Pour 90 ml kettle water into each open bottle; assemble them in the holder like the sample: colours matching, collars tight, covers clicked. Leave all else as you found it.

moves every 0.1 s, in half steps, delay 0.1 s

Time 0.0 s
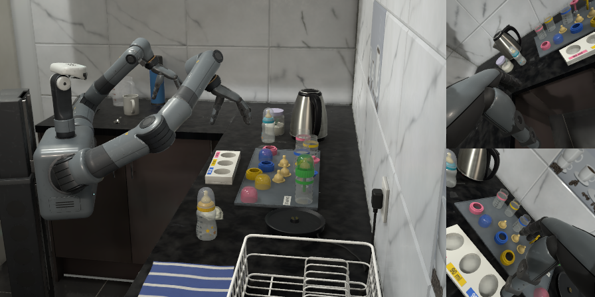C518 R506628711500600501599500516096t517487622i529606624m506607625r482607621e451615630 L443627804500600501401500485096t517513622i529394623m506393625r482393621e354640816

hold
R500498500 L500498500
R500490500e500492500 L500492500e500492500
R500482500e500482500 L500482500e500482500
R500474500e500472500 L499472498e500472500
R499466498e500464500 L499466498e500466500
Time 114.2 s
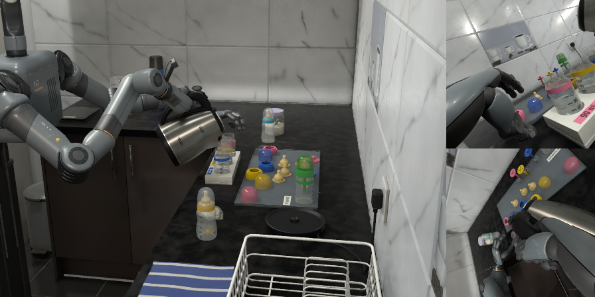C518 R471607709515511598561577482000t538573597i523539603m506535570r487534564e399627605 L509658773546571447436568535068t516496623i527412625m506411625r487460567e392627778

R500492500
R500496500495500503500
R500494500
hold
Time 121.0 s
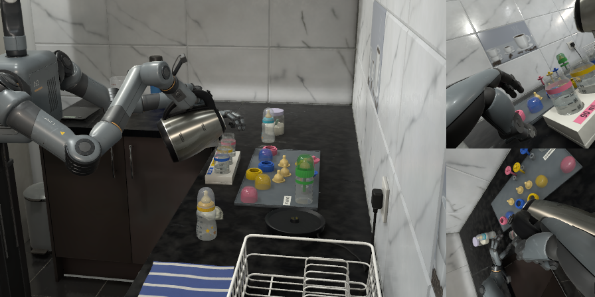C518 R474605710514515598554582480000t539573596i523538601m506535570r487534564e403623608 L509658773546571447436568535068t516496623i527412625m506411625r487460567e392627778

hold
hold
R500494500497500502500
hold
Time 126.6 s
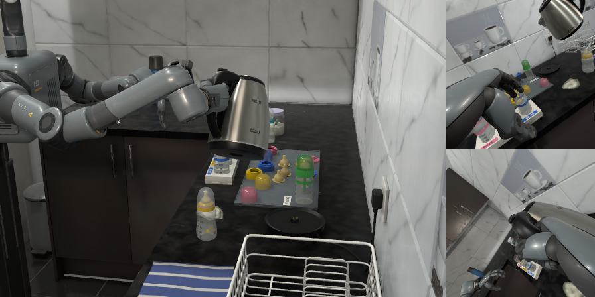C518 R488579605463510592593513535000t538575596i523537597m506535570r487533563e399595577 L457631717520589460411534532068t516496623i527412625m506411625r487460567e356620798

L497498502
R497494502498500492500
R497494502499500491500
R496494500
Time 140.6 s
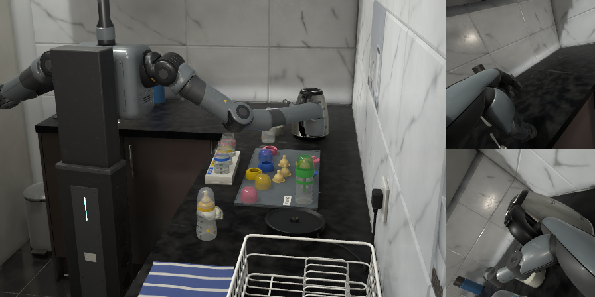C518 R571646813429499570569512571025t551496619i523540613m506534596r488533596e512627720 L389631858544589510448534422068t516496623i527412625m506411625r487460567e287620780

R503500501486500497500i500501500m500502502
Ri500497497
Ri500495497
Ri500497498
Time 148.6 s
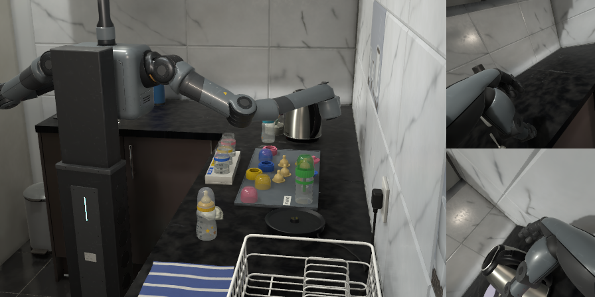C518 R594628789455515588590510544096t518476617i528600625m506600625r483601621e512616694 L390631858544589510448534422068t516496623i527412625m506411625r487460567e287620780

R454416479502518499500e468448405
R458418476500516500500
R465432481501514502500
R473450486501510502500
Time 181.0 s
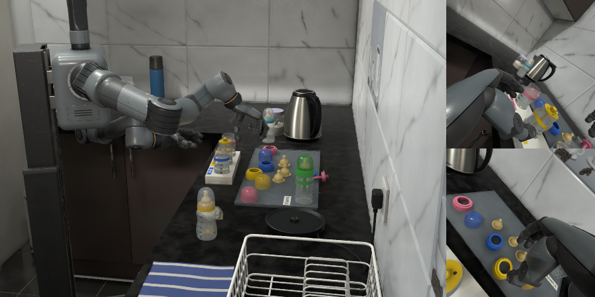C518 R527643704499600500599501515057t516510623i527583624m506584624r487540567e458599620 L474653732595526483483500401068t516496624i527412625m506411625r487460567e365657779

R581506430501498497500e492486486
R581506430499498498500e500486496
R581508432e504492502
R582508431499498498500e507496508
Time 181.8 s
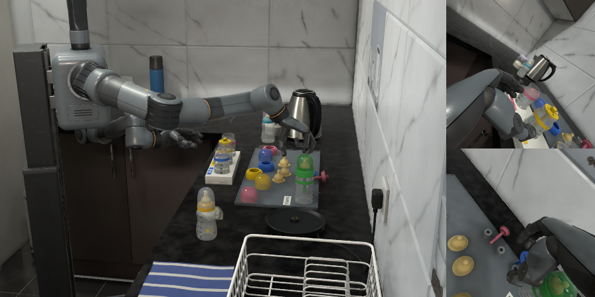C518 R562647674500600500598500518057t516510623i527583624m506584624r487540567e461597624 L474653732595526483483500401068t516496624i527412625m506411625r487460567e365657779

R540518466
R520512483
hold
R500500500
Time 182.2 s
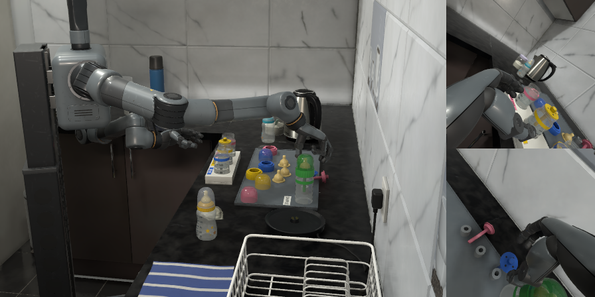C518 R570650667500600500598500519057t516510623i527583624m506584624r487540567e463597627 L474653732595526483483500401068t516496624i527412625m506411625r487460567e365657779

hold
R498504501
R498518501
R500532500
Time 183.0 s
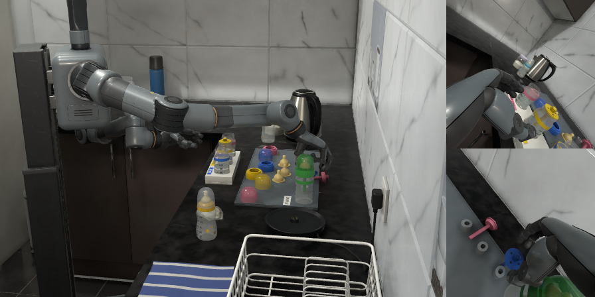C518 R570659667500600499598500519057t516510623i527583624m506584624r487540567e463601629 L474653732595526483483500401068t516496624i527412625m506411625r487460567e365657779

R500510500
hold
hold
hold
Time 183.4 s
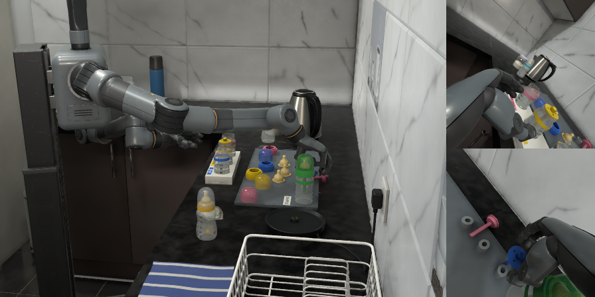C518 R570660667500600499598500519057t516510623i527583624m506584624r487540567e463602629 L474653732595526483483500401068t516496624i527412625m506411625r487460567e365657779

Rt500505500i500495500m500495500
hold
Rt500505500i500495500m500495500
Rt500504500i500495500m500495500
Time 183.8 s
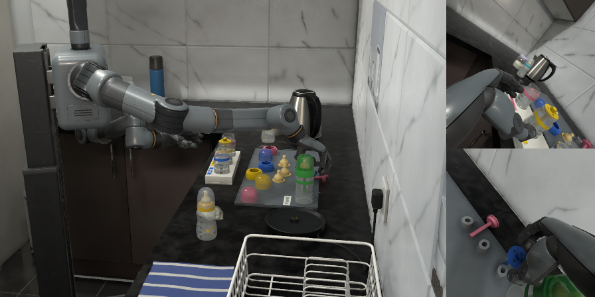C518 R570660667500600499598500519049t516514623i526579625m506579624r487540567e463602629 L474653732595526483483500401068t516496624i527412625m506411625r487460567e365657779

Rt500504500i500495500m500495500
Rt500504500i500495500m500495500
Rt500499500i500499500m500495500
Ri500501500m500495500
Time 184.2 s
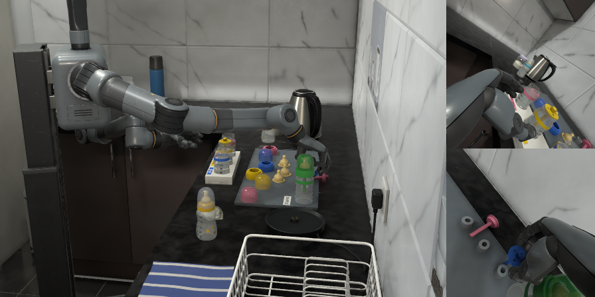C518 R570660667500600499598500519041t516517624i526574625m506574625r487540567e463602629 L474653732595526483483500401068t516496624i527412625m506411625r487460567e365657779

Rt501504500i500499500m500500499
Rt501510499i500496499m500500499r500500498
Rt501513498i500494499m500498499r500500497
Rm500496499r500500497
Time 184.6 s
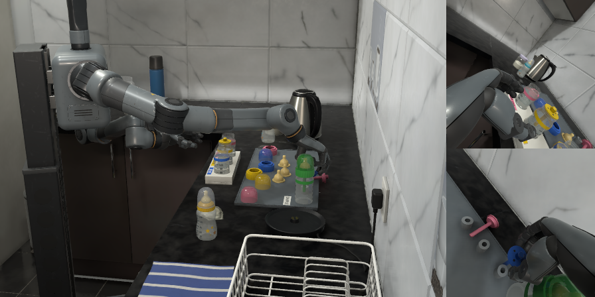C518 R570660667500600499598500519039t517518624i526574624m506573624r487540565e463602629 L474653732595526483483500401068t516496624i527412625m506411625r487460567e365657779

Rm500494499r500500497
Ri500494499r500500497
Rr500500497
hold
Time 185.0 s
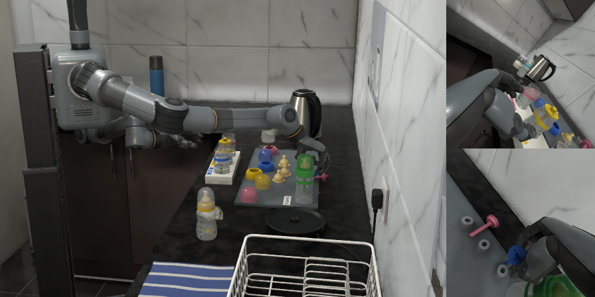C518 R570660667500600499598500519038t517519623i526574624m506573624r487540561e463602629 L474653732595526483483500401068t516496624i527412625m506411625r487460567e365657779

Rr500500497
R500494500
R498486501
R500472500t500510499r500501499
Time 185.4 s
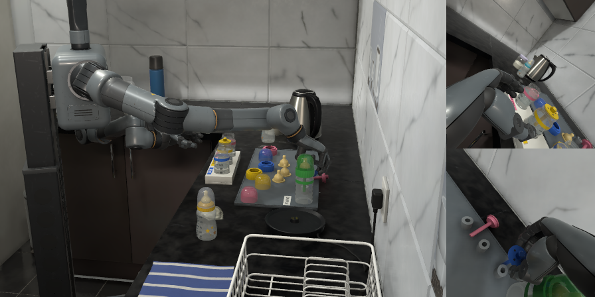C518 R570659667500600499598500519038t517519623i526573624m506572624r487540558e463601629 L474653732595526483483500401068t516496624i527412625m506411625r487460567e365657779

R501458502
R502446503e503470493
R499440505r500501499
R489442509
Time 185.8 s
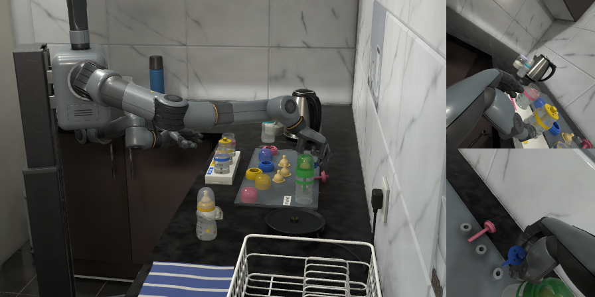C518 R570650668500600499598500519038t516519624i526573624m506572624r487541558e463596627 L474653732595526483483500401068t516496624i527412625m506411625r487460567e365657779

R472454515501504502500
R450462526501508502500
R428468536500512500500
R412472544500514500500
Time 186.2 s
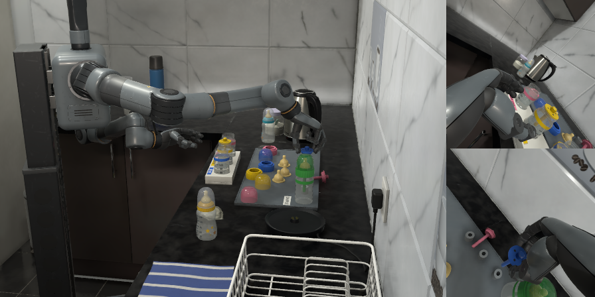C518 R563640672500600500599500515038t516519624i526573624m506572624r487542557e459593621 L474653732595526483483500401068t516496624i527412625m506411625r487460567e365657779

R409476546501514502500
R410476548501514502500
R410476548499516503500
R409476546499516503500
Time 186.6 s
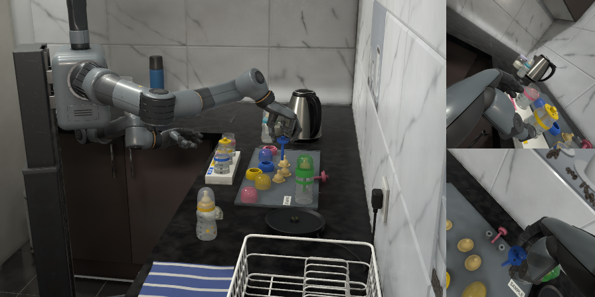C518 R543634682501600500600499504038t516519624i526573624m506572624r487542557e454591615 L474653732595526483483500401068t516496624i527412625m506411625r487460567e365657779

R410474548501514502500e497484495
R409474546499514503500
R409476546499516503500
R410476548499516503500
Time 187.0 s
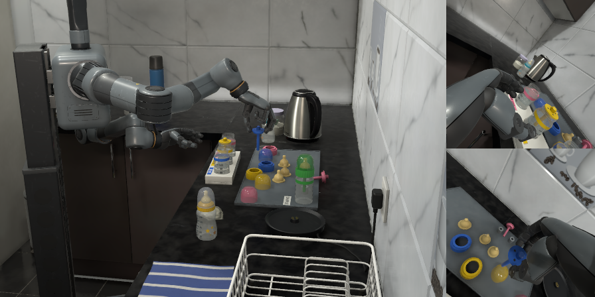C518 R524628692501600500600499492038t516519624i526573624m506572624r487542557e454589614 L474653732595526483483500401068t516496624i527412625m506411625r487460567e365657779

R410476548501514502500
R415490545501514502500
R418514542499514503500
R438546533499510503500
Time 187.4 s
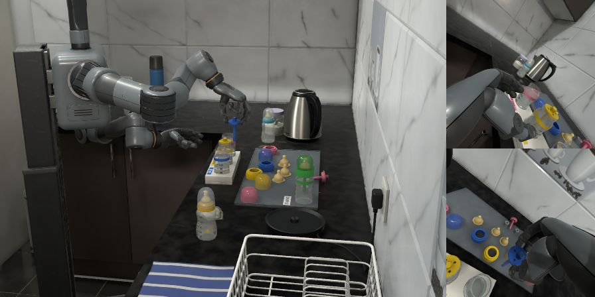C518 R505625701501600501598499481038t516519624i526573624m506572624r487542557e458592619 L474653732595526483483500401068t516496624i527412625m506411625r487460567e365657779

R469578519e503534512
R490588506e495532503
R498572501500500500500e494526501
R500546500
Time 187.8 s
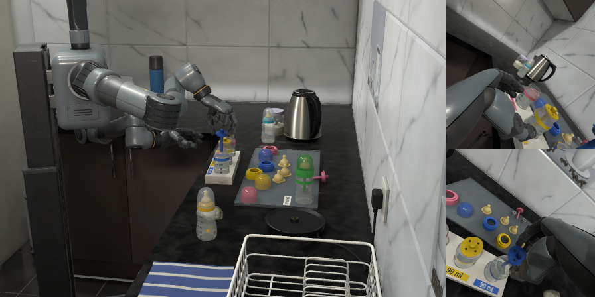C518 R499641705500600500598500478038t516519624i526573624m506572624r487542557e458599620 L474653732595526483483500401068t516496624i527412625m506411625r487460567e365657779

R500518500
hold
hold
R500500500
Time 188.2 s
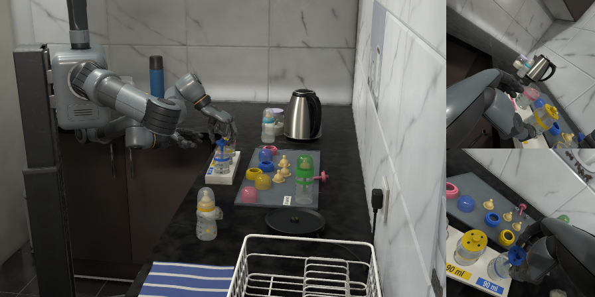C518 R499645705500600500598500478038t516519624i526573624m506572624r487542557e457600620 L474653732595526483483500401068t516496624i527412625m506411625r487460567e365657779

R500506500
R499516498t502510499r500501500
R498520497
R499520498
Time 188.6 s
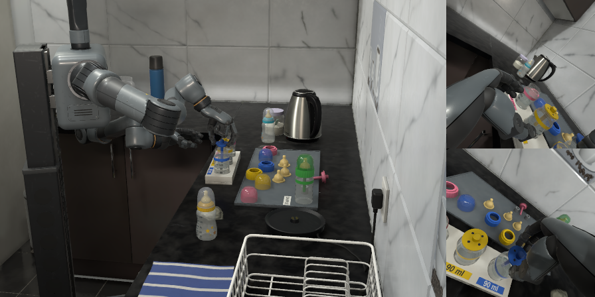C518 R499647705500600500598500478038t517519624i526573624m506572624r486543557e457601620 L474653732595526483483500401068t516496624i527412625m506411625r487460567e365657779

R499516498
R500514500
R500510500
hold
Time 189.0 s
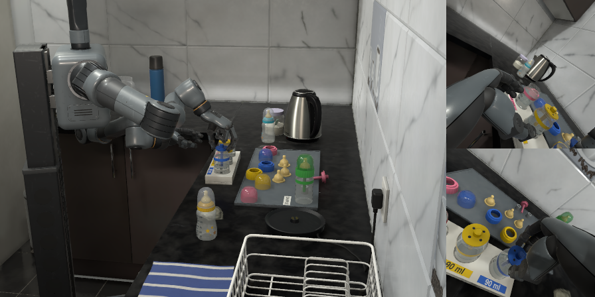C518 R498650704500600500598500478038t517519624i526573624m506572624r486543557e456602620 L474653732595526483483500401068t516496624i527412625m506411625r487460567e365657779

hold
Rt500505499i500497500m500498499 L501500518500498500500
R500500500t500499500i500499500m500499500 L502500538500496500500
R500488500i500501500m500501500 L502500557500494500500
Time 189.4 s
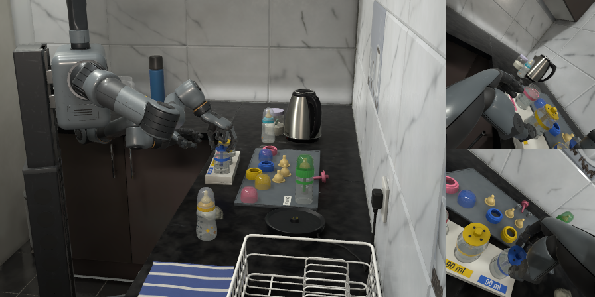C518 R498650704500600500598500478039t517518624i526573624m506572624r486543557e456602620 L474653735595526485484500401068t516496624i527412625m506411625r487460567e364657781

R500474500t500499500i500502500m500502500 L501500567500492500500
R502456499t500499500i500503500m500503500 L503500571500492500500
R503444493500496500500t500498500i500503500m500503500 L503500571500492500500
R513444471500486500500t500494500i501506500m500507500r500498504e482454466 L503500571500492500500
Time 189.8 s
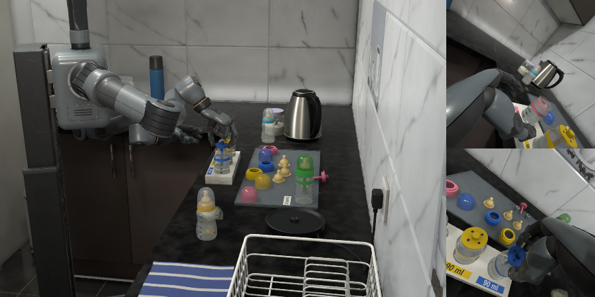C518 R499643704500600500598500478043t517516624i526576624m506575624r486543557e457599619 L475653749596525489489500401068t516496624i527412625m506411625r487460567e360655788

R525448448500476500500t500495500r500498506e458440442 L502500573500492500500
R531462432500470500500t500497500r500498507e437436431 L503500571500492500500e488488535
R533478426500466500500m500502500r500499505 L502500569500492500500
R535488427500466500500r500499504 L502500569500492500500
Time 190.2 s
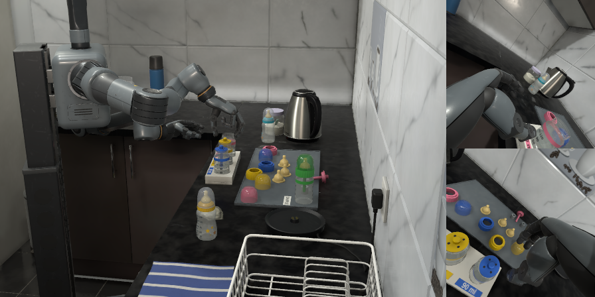C518 R504634692500600500600500497054t517511624i527581624m506581624r487541563e445585605 L475653764597525494494500400068t516496624i527412625m506411625r487460567e356652795

R535488427500466500500 L502500569500492500500
R535488427500466500500 L502500557500494500500
R536486424500466500500 L502500541500494500500
R536486424502466499500 L501500521
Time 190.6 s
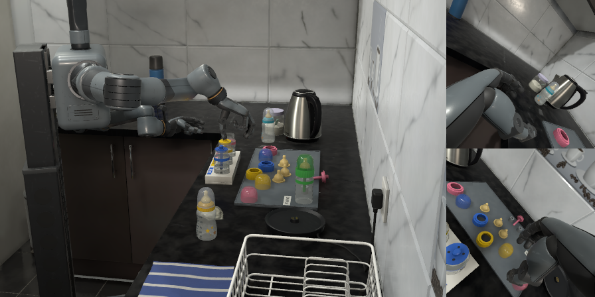C518 R512631677500600499597500523054t517511624i527581624m506582624r487540566e431572598 L476653778597525499499500400068t516496624i527412625m506411625r487460567e354650800

R537488426502466499500 L500500507
R539488425500466500500
R536488429499468498500
R530488442499472498500
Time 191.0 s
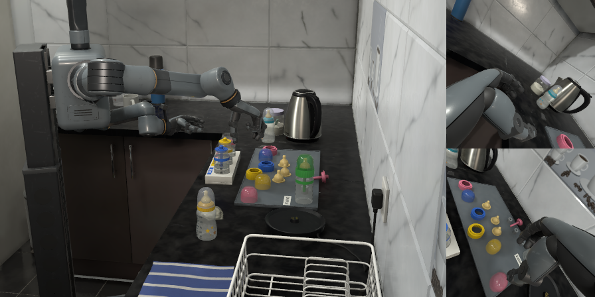C518 R520629660500600500588500547054t517511624i527581624m506582624r487540566e425566598 L476653780597525500500500400068t516496624i527412625m506411625r487460567e354649800

R520492460500480500500
R510496478500488500500
hold
L500500500
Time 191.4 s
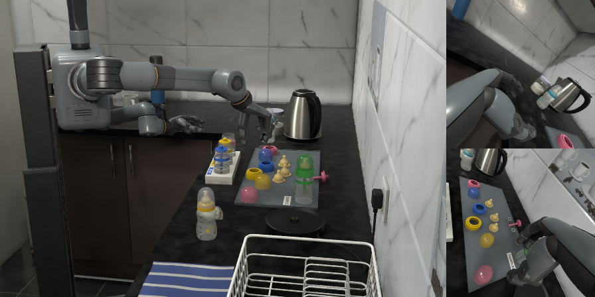C518 R524627653500600500582500558054t517511624i527581624m506582624r487540566e425566598 L476653779597525500500500400068t516496624i527412625m506411625r487460567e354649800

hold
hold
hold
Ri500502501m500499500
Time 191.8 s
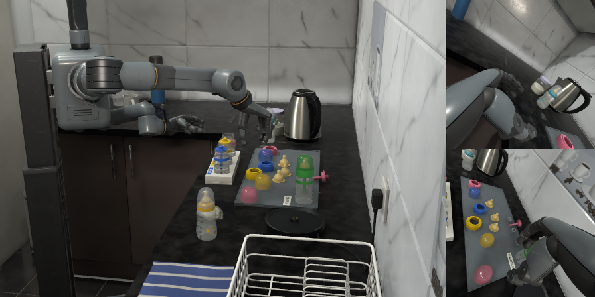C518 R524627653500600500582500558054t517511624i527581624m506582624r487540566e425566598 L476653779597525500500500400068t516496624i527412625m506411625r487460567e354650800

Rt500495500i501508501m500490497
Rt500486500i501515501m500471481
Rt500480499i502519499m500466463
Rt500482498i501515498m500476458
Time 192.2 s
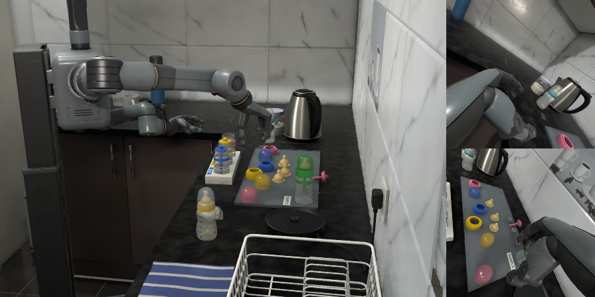C518 R524627653500600500582500558059t516502624i528594626m506560612r487540566e425566598 L476653779597525500500500400068t516496624i527412625m506411625r487460567e354650800

hold
Rm500499489
Rm500500496
hold
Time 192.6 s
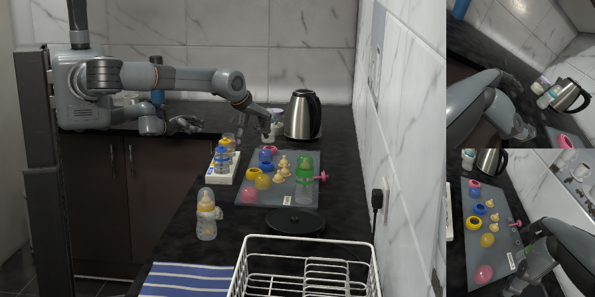C518 R524627653500600500582500558070t516488622i529605624m506544577r487540566e425566598 L476653779597525500500500400068t516496624i527412625m506411625r487460567e354650800

B502500504
B510500517
R501500502 B520501535
R509504506 L505504504 B529501552
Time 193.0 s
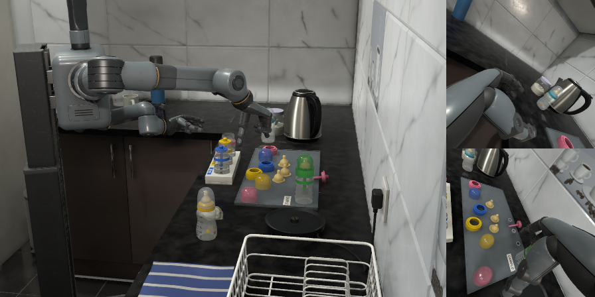C518 R527627657500600501580499560071t516487622i529605624m506544575r487540566e434566601 L475652783597525503503500400068t516496624i527412625m506411625r487460567e354650800

R511504510 L507506508 B535502562
B538502566
R498498504 B538503567
B534502560
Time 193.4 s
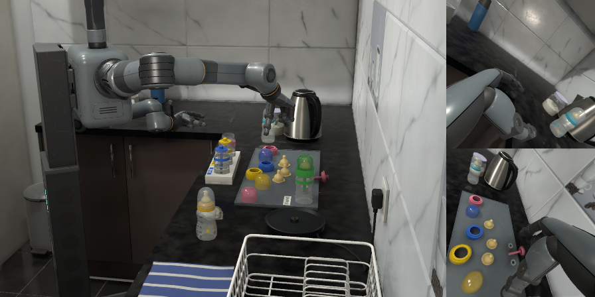C518 R550628693500600500567500574071t516487622i529605624m506544575r487540566e470566621 L476653807594526521522500402068t516496624i527412625m506411625r487460567e352649800

B528502548
R498498497 B520501530
B510500514
R497496490 L499496494
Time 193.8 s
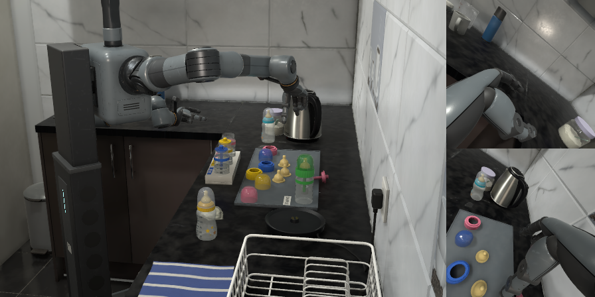C518 R562628721500600500557501582071t516487622i529605624m506544575r487540566e489566635 L474653824591526533534500406068t516496624i527412625m506411625r487460567e352649800

R494496490
hold
hold
hold
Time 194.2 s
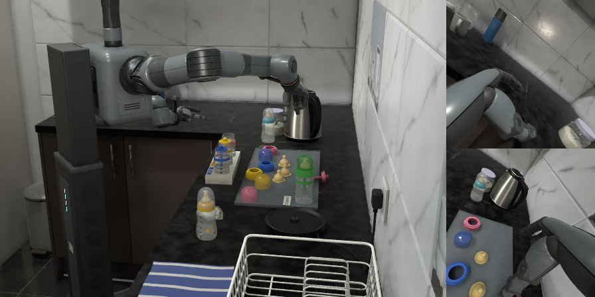C518 R561627719500600500557500582071t516487622i529605624m506544575r487540566e488566634 L473652822591525533534500406068t516496624i527412625m506411625r487460567e352650800

hold
hold
hold
R512508488498492501500t501504501i500496501
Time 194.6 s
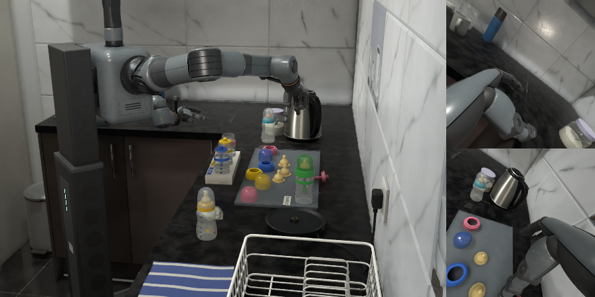C518 R561627720500600500557500582071t516487622i529605624m506544575r487540566e488566635 L474653823591525533534500406068t516496624i527412625m506411625r487460567e352650800

R529520475497484502500t500509501i499490501
R545530463493476504500t500510501i499489501
R553534456493472504500t500512501i499488500
R555534452493470504500t500513500i499489500
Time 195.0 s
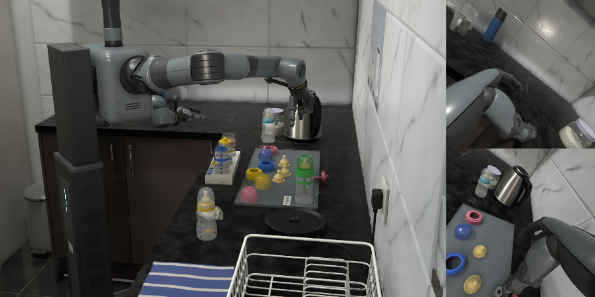C518 R570633712497600496543505590053t517499624i528592625m506544575r487540566e493572637 L474653823591525533534500406068t516496624i527412625m506411625r487460567e352650800

R554536451491468505500t500513500i499489500
R554536453491468505500t500512500i499489500
R555538452490470503500t500512500i499489500
R556542454492470502500t500510500i499489500
